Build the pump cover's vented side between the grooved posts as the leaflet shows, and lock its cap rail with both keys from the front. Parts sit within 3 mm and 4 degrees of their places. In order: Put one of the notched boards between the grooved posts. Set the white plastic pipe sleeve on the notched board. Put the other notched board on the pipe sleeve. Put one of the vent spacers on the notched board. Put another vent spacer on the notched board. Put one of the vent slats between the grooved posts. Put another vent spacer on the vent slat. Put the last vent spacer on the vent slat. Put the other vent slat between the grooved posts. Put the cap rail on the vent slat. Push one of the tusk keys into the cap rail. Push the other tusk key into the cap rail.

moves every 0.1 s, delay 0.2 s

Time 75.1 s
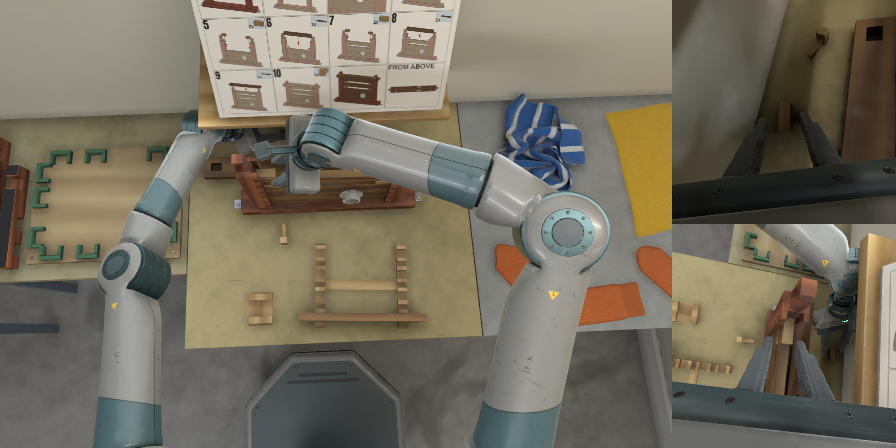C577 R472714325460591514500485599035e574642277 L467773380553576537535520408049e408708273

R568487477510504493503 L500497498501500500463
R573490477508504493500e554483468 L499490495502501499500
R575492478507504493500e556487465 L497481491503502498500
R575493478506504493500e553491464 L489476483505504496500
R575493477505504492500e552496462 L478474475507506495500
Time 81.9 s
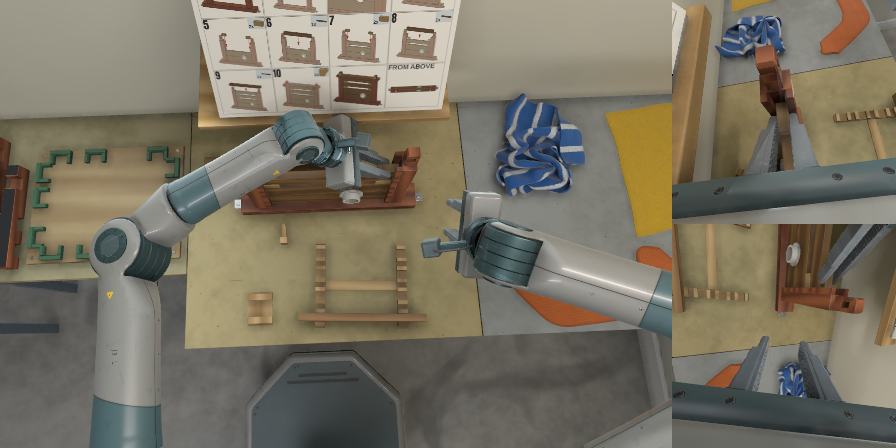C577 R554703300499591541505459591044e629629234 L527723330561579508505506400029e415684279

hold
hold
R499499499
hold
hold
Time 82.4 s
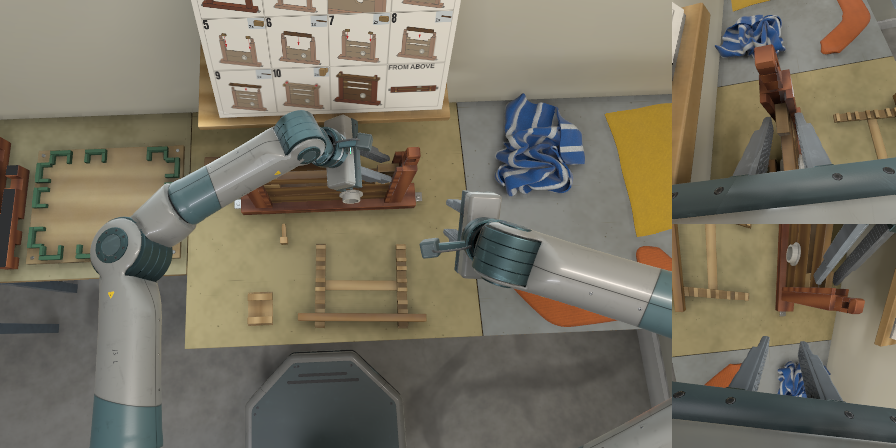C577 R554703300500591541505459591044e629628234 L527723330561579508505506400034e415684279

L494491498502499500500
L489484496503499501500
L483479493504499502500
L482480487503499504500
L483488478502500507500
L485499468500501510500
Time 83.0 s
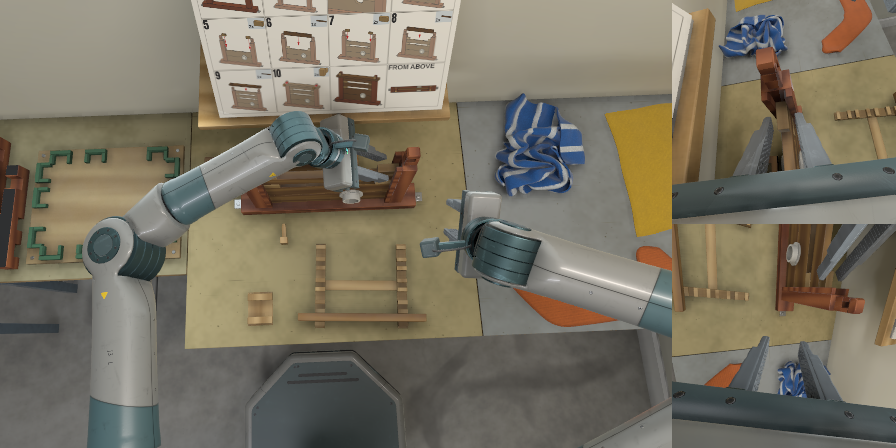C577 R554703300500591541505459591044e629628234 L524720330560579511506509401034e412682279

L487513455499502511500
L488525444499502511500
L489535436499503510500e488504497
L490539433499503509500e489508497
L491542432499503507500e490512497
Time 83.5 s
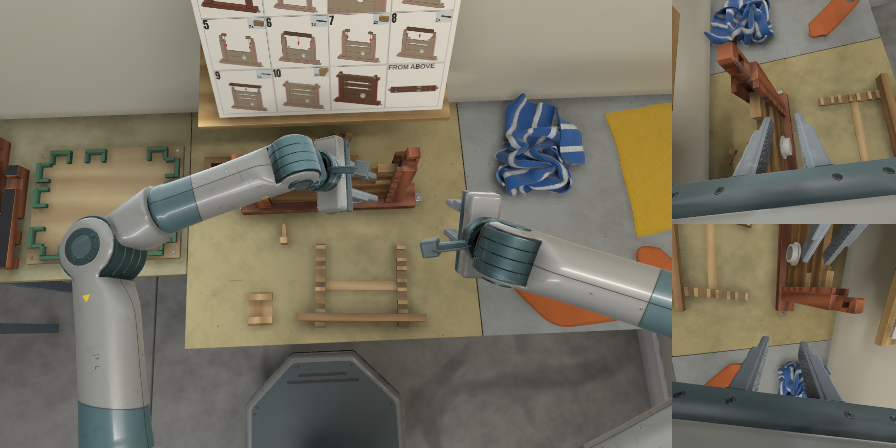C577 R554703300500591541505459591044e629628234 L518721317550586512504511401034e406677278

L492543432499504505503
L493544432499504504500
L494543433498504502500
L494543434497503500500
L493542435495502499500
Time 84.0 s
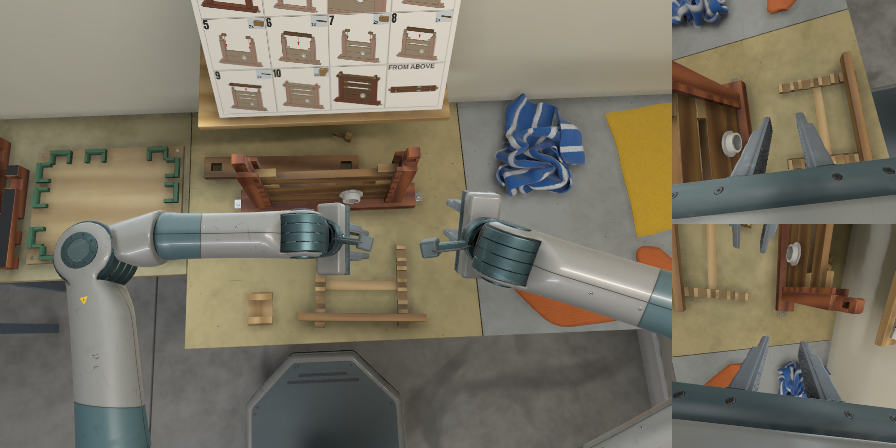C577 R554703300500591541505459591044e629628234 L515738290542590510499511401037e402682277

L493541438494501499500
L494538442493499499500
L495531452493498500500
L496523464494498500500e501522494
L497513478e500511497
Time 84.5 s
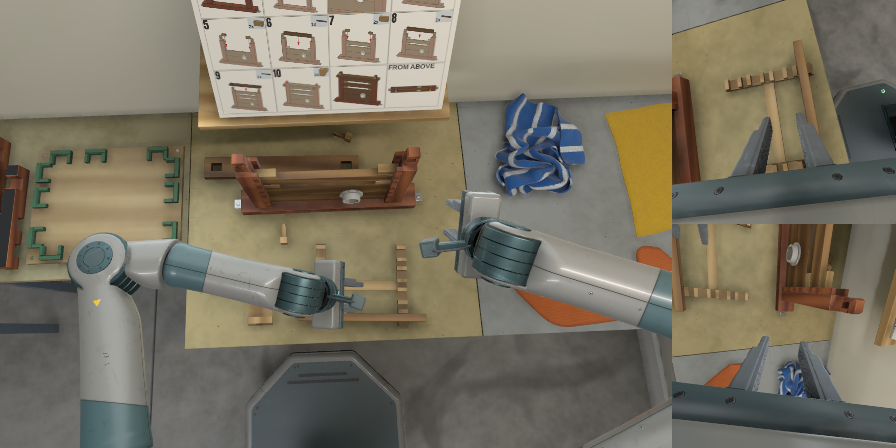C577 R554703300500591541505459591044e629628234 L513755265542590503497505400037e400697274

hold
hold
hold
hold
L503506499
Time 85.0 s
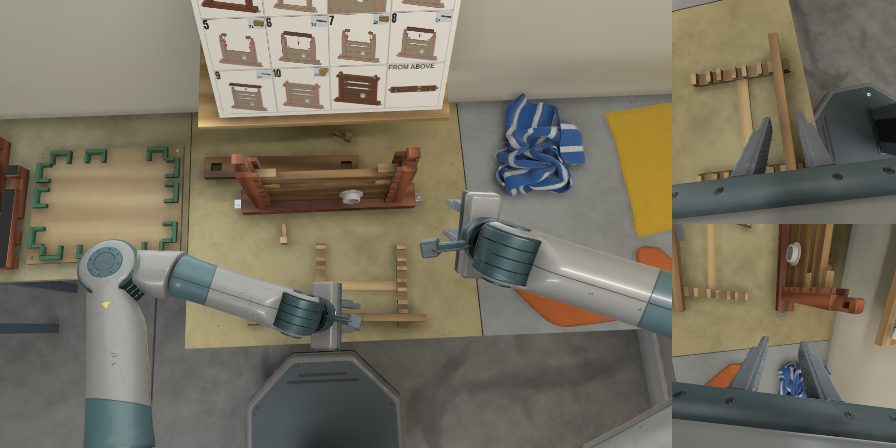C577 R554703300500591541505459591044e629628234 L512762255542591499498500400037e400702273

L506514499
L509520499
L509522499
L509521499
L508518499
L505512499
